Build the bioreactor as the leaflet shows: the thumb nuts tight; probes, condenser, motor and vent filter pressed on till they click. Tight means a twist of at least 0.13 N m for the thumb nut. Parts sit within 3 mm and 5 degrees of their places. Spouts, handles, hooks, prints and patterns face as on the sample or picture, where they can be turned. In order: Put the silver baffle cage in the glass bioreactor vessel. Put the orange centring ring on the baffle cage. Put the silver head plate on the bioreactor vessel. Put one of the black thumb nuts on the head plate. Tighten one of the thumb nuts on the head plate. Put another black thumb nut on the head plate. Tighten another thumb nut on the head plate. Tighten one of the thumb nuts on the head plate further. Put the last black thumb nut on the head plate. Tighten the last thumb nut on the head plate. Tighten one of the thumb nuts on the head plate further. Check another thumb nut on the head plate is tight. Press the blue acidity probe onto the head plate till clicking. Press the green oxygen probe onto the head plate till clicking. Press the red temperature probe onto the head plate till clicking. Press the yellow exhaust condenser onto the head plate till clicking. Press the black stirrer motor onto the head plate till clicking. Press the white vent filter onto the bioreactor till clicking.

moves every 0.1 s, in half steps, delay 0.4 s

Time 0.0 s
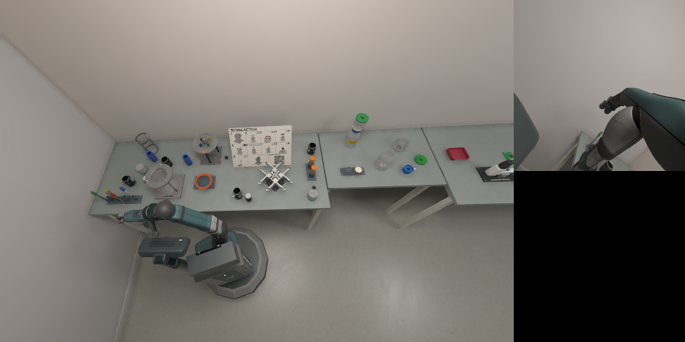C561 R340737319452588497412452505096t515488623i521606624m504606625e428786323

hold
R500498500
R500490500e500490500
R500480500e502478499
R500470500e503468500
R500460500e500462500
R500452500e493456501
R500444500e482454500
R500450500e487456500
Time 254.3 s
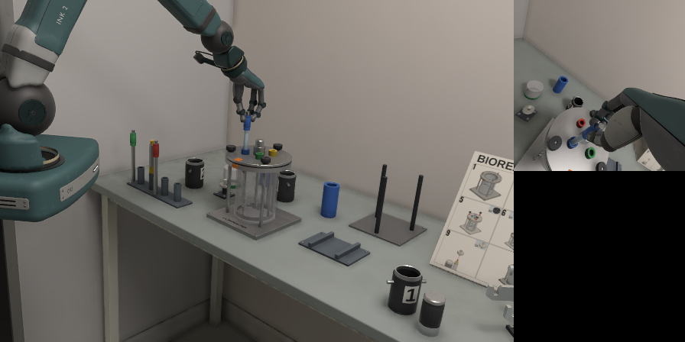C519 R500578586501600504577497564008t515535624i524557626m506559625e424481512

R500528498
R500524498
R500518500
hold
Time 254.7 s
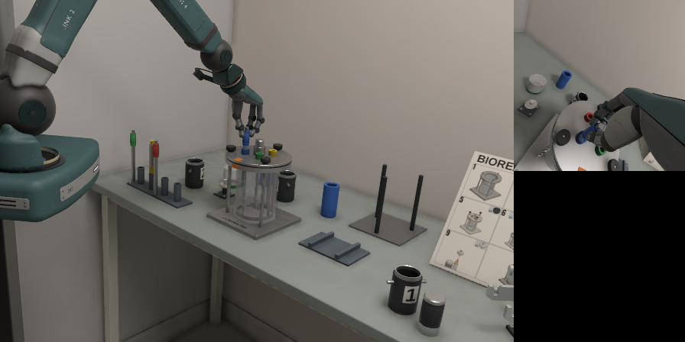C519 R500589586501600504577497564008t515535624i524557626m506559625e427483516

hold
R498504500
R498496498
R500494500
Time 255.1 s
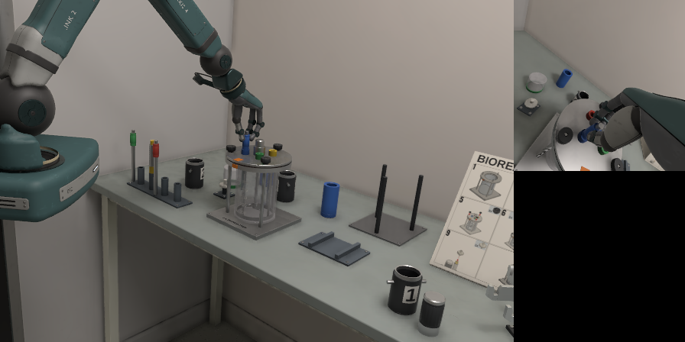C519 R500591586501600504577496564008t515535624i524557626m506559625e429484517

hold
hold
Rt502519493i498490496m499491496
Rt501507498i499496499m500497499
Rt500499500i500501500m500501500
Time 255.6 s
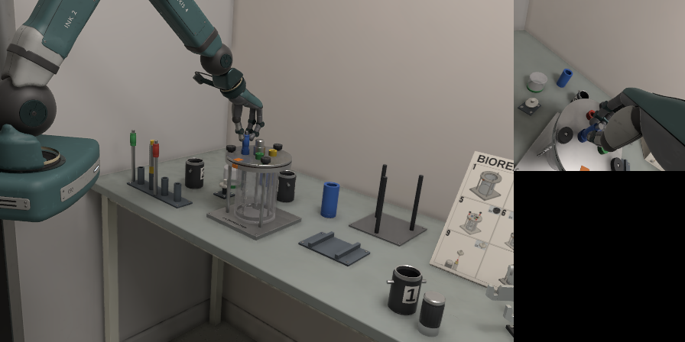C519 R500590586501600503577497564008t515535624i524558626m506559625e428484516

Rt500497500i500503500m500503500
Rt500495500i500505500m500505500
Rt500493500i500508500m500508500
Rt500495500m500506500
Ri500504500m500503500
Ri500501500
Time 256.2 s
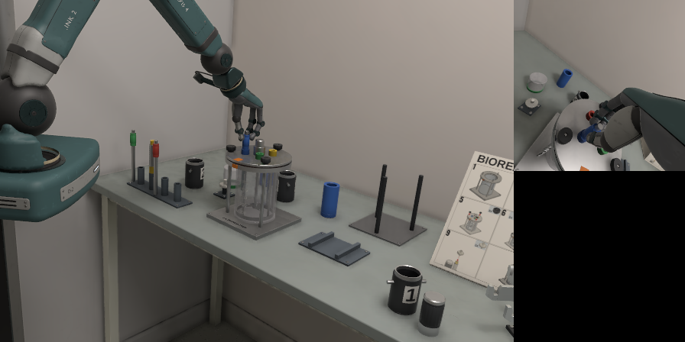C519 R500590586500600504577497564012t515533624i524559626m506560626e428484516

Rm500499500
hold
hold
R500498498
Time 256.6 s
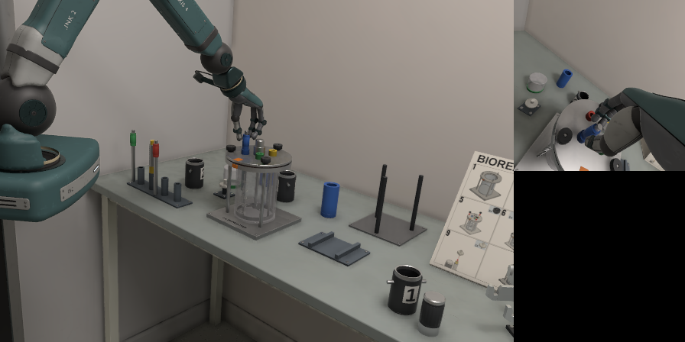C519 R500590586501600504577497564026t515527624i524567626m506567625e428484516

R500484498
R498466500
R489452505505498494500
R477448512511494487500
R455454525516490484500
R436464537518484480500
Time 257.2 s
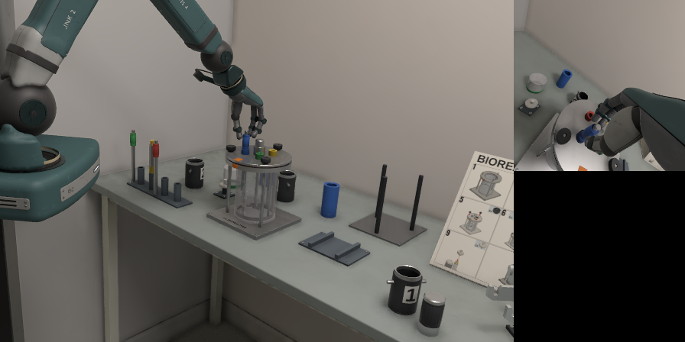C519 R500588585500600503577497564025t515527624i524567626m506567625e428483516

R423476546520482478500
R419486548522480480500
R416494549524480480500
R416498549524480480500
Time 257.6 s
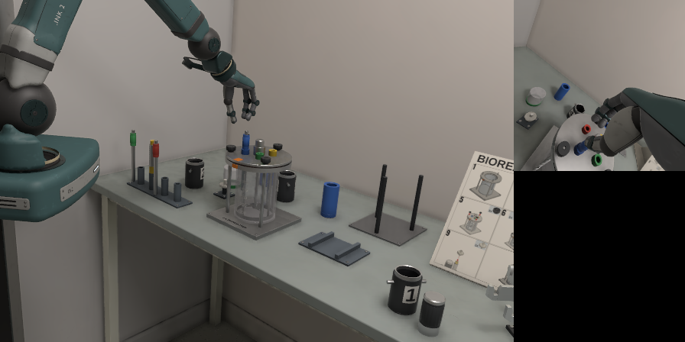C519 R495579588508599511574487566025t515527624i524567626m506567625e421479511

R416502551524480482500
R414504551524478484500
R412508553522478486500
R410510555515478492500
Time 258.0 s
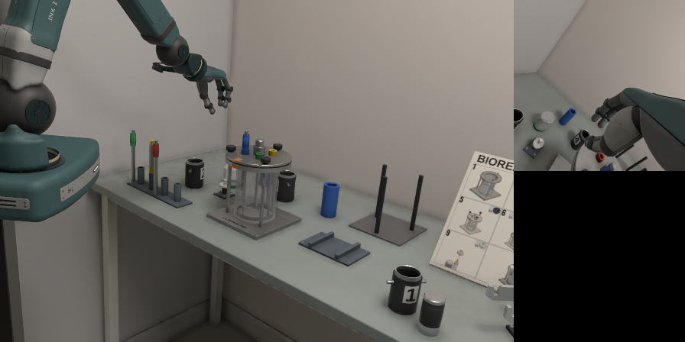C519 R478575600522593530558463572025t515527624i524567626m506567625e413477509

R411512559498478502500
R413514559483478508500
R417514558475480509500
R419516558471480511500
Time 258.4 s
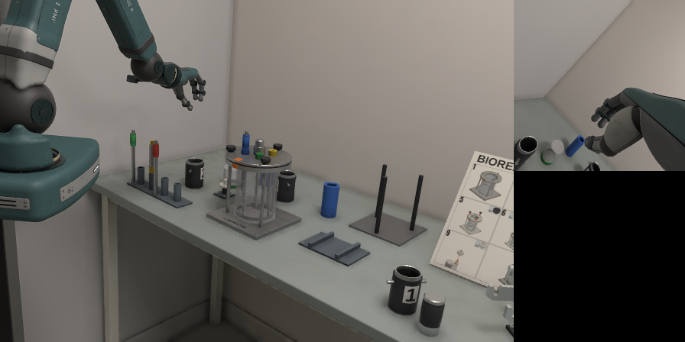C519 R460575611525584548542446573025t515527624i524567626m506567625e412478513

R422518556469480511500
R422522556469482509500
R422528556469482509500
R424534554469484509500
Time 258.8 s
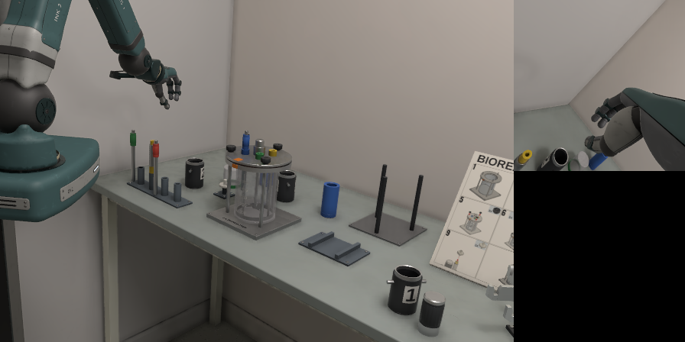C519 R443579622514590541532457585025t515527624i524567626m506567625e409479518

R431540547471486507500
R444544538475488505500
R463540524482492502500
R481532512488496503500
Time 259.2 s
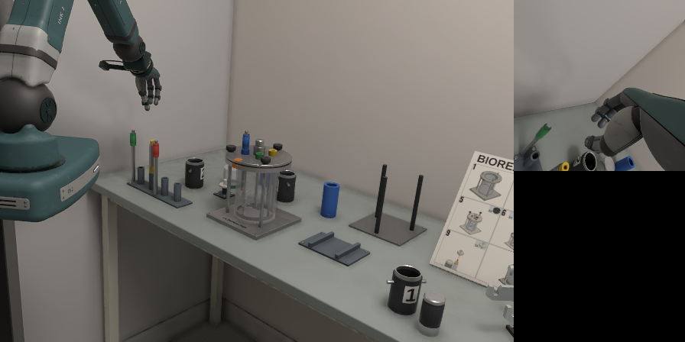C519 R429583632505597522523477595025t515527624i524567626m506567625e407482526

R491518505494498501500
hold
R498500500500500500500
hold
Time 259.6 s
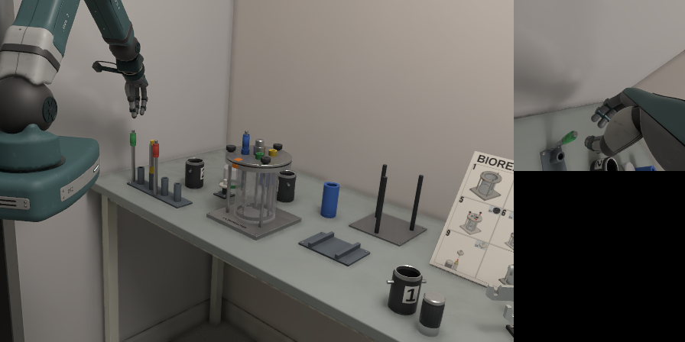C519 R417592639501600504515496599025t515527624i524567626m506567625e405489538

R500502498
R498518500
R496536502
R494550501500498500500
R494554499
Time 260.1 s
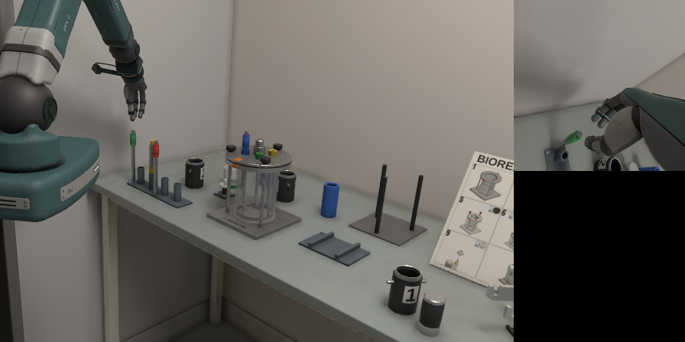C519 R416595640500600501514499599025t515527624i524567626m506567625e405490540

R494548499
R494538499
R496522500
hold
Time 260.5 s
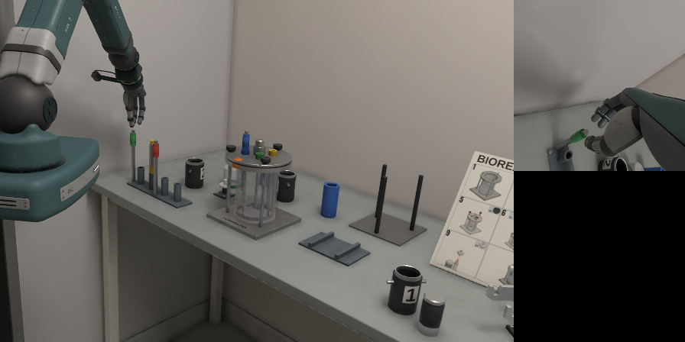C519 R415601640500600501514499599025t515527624i524567626m506567625e405493543

R500500500
hold
Rt501505500i500493499m500495500
hold
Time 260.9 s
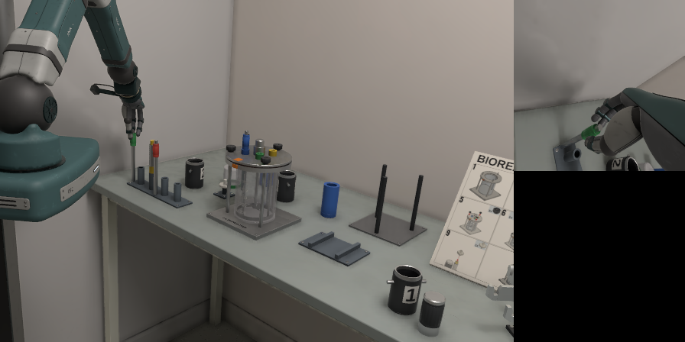C519 R414610640500600500513500599025t515527624i524567626m506567625e405496547

Rt500505500i500494500m500495500
Rt500504500i500495500m500495500
Rt500504500i500495500m500495500
Rt500502500i500494500m500495500
Rt500503499i499498499m500498499
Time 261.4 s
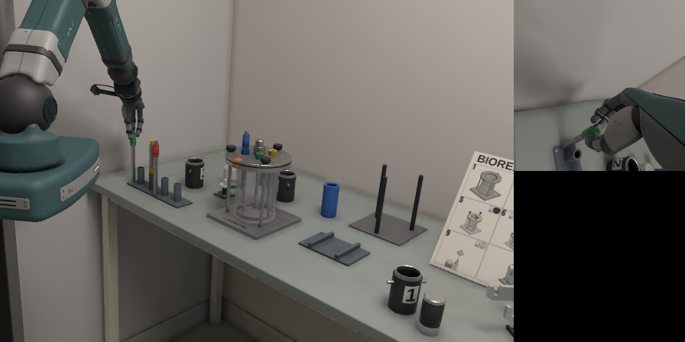C519 R414610640500600501513499599018t515530624i524562625m506563625e405496547

Rt501511496i499496498m500496497
Rt502519493i498494497m500493496
Rt502521493i498492497m499491496
Rt502519494i498491497
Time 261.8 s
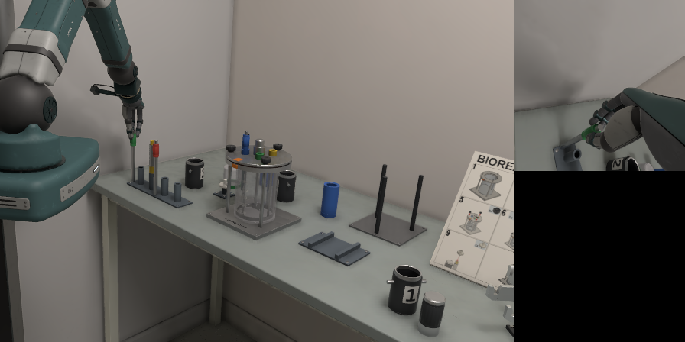C519 R414610640500600501513499599012t515532625i524558626m506559626e405496547

hold
Rt501511497i499493498m500493497
hold
Rt501512496
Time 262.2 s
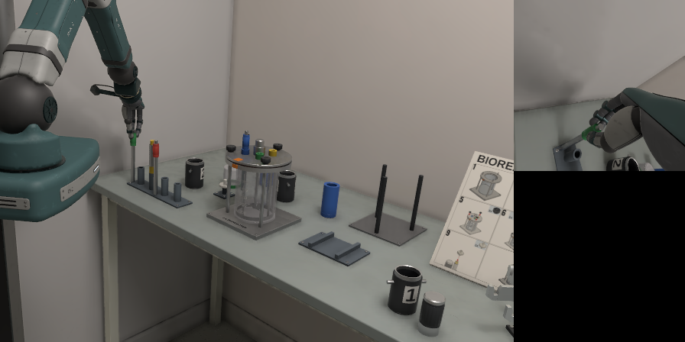C519 R414610640500600501513499599009t515534624i524557625m506559625e405496547

R500496500i498494498
R500480500
R500460500
R500434498
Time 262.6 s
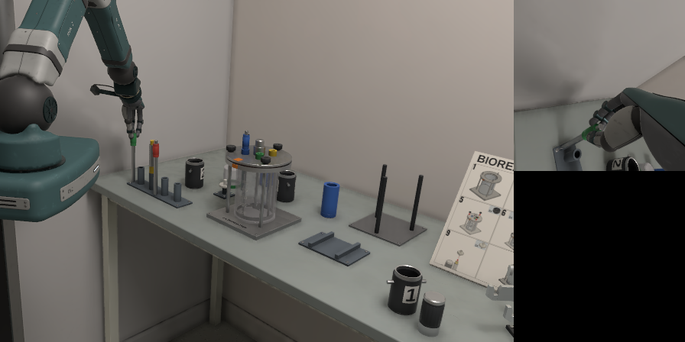C519 R414610640500600501513499599009t515534624i524557625m506559625e405496547

R500412498t501513495i499493497
R506396497t501515495i499492497m500492496
R513392491500502500500t501517494i498491497m500491496
R524394482500504500500t501518494m500490496
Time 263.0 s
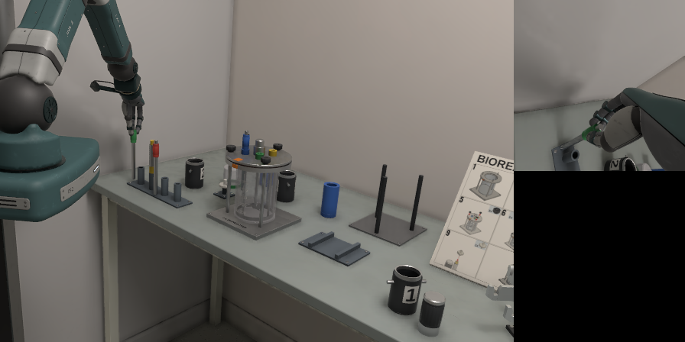C519 R414606640500600501513499599009t515534624i524557626m506559625e405495545

R537398476500508500500
R550406469500510500500
R558412462498512500500
R567422455498514500500
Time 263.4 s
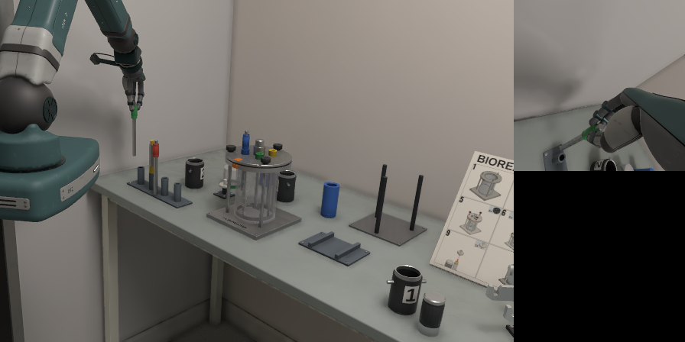C519 R415585639500600501514499599009t515534624i524557625m506559625e404487535

R574428452500516500500
R580436448500518500500
R584444447500520500500
R586450445500520500500
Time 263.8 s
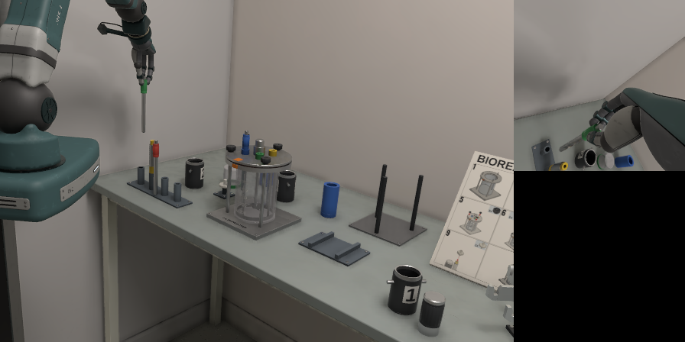C519 R425565633500600501521499598009t515534624i524557626m507559626e405481523

R589456443498520500500
R593462439498522500500
R595466438500522500500
R595472438500522498500
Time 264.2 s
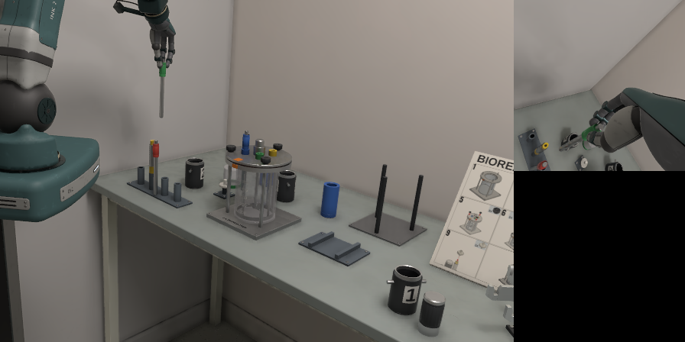C519 R438553624500600501532499595009t515534624i524557626m507559626e406477513

R595476438500522500500
R597482436498524500500
R597486436498524500500
R597492436500522498500
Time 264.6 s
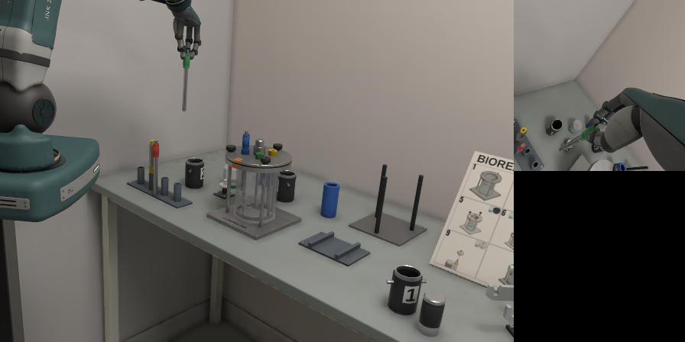C519 R459543611500600501548499588009t515534624i524557626m507559626e407476506

R598500434500522498500
R598510434500524500500
R598520434500522500500
R591534439498520500500
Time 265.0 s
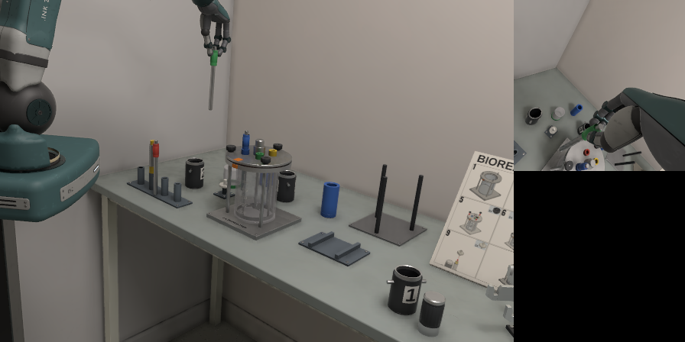C519 R478539598500600501562500578009t515534624i524557626m507559626e409475504

R580550446500518500500
R554564464500512498500
R528572479
R511562489
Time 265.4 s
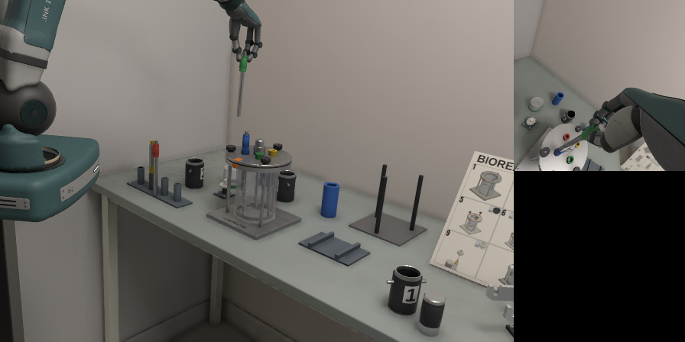C519 R498540585500600501574499567009t515534624i524557626m507559626e414476504

R505544494
R500524498500500500500
hold
hold
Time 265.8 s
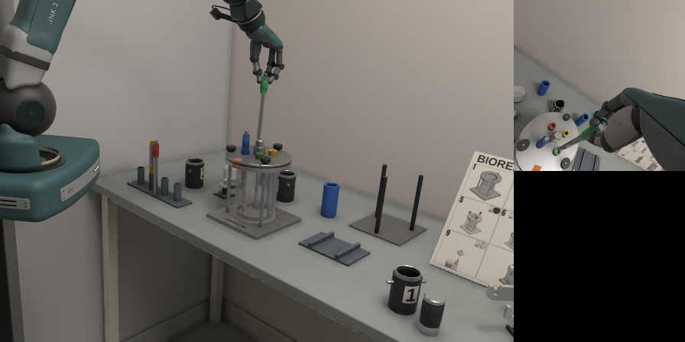C519 R510553578500600500580500560009t515534624i524557626m507559626e420478506

hold
R498500498502502498500
R498504498
R496504498504502496500
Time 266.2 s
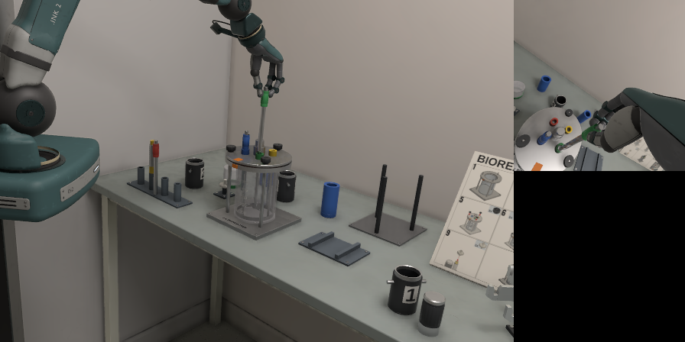C519 R510559577501600500580499560009t515534624i524557626m507559626e422479507

R498506500
R498510500
R500512500
R500508500
hold
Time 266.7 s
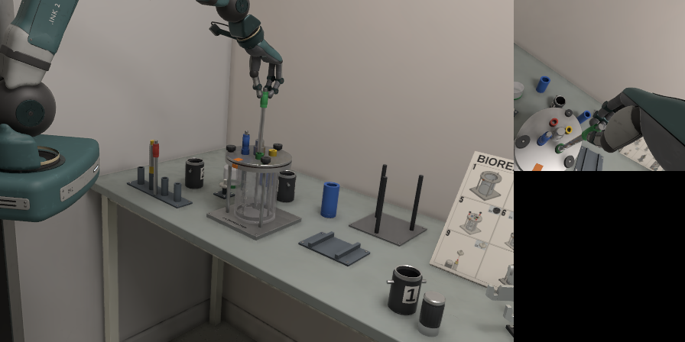C519 R510560577502600502581497559009t515534624i524557626m507559626e421478506

hold
R500516498
R500534500t503522491i498489495m499487493
R500546500t503523491
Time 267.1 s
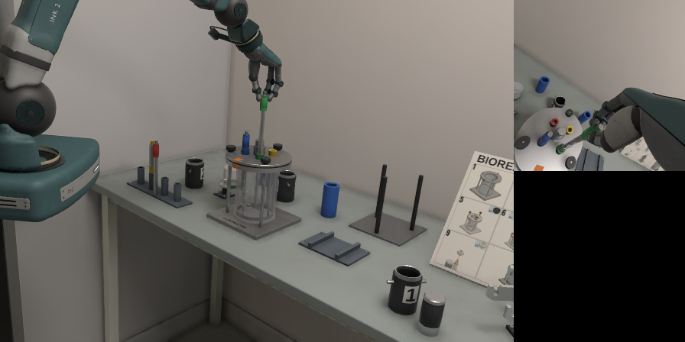C519 R510562577503600503581496559009t515534624i524557626m507559626e421478507

R500548500
R500552498
R500552500
R500552500
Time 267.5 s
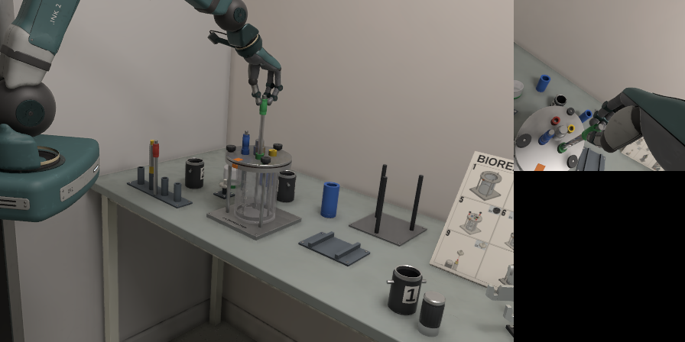C519 R510566577502600503581496559009t515534624i524557625m507559625e422479507

R498558500
R500568500t503524490i497489496m499488495
R500562500
R498550498
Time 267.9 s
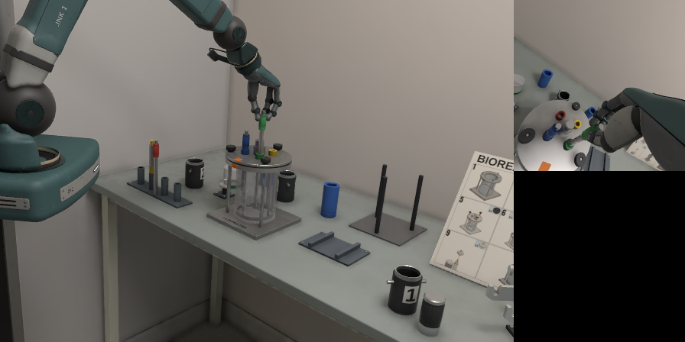C519 R510574577503600503581496559008t515534624i524556625m507559625e426481510

R500540500
R500532500
R498528500
R500522500
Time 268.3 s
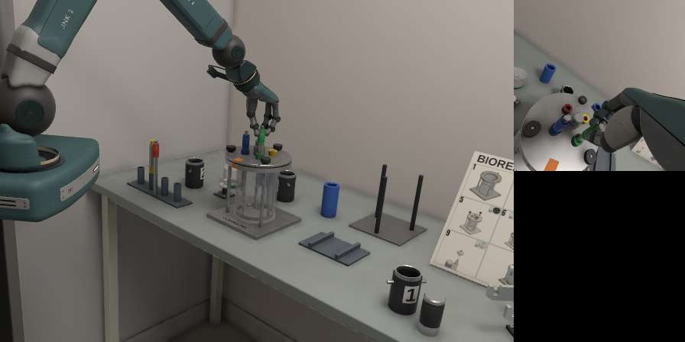C519 R510586577503600503581496559008t515535624i524557625m507559625e430483513

hold
hold
R500504500
R500496500
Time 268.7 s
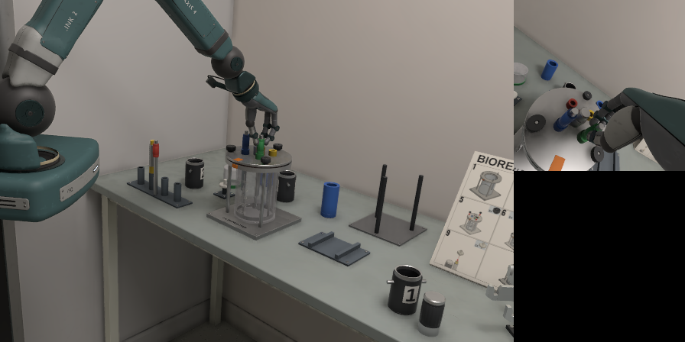C519 R510590577503600503581496559008t516535624i524557625m507559625e432485515

R500496500
hold
hold
R500496500
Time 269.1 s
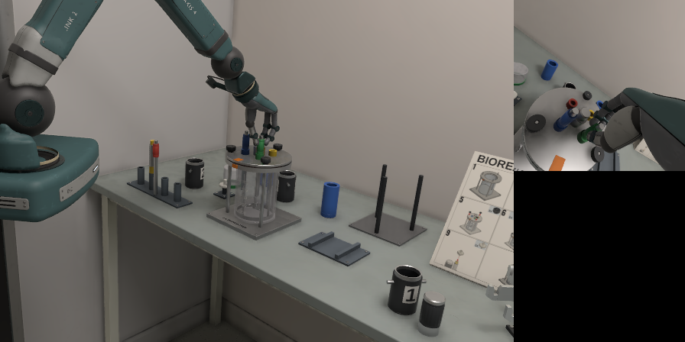C519 R510591577503600503581495559008t516535624i524557625m507559625e432485515

hold
R498494500
Rt502523491m498487494
hold
hold
R500498498 B500500500
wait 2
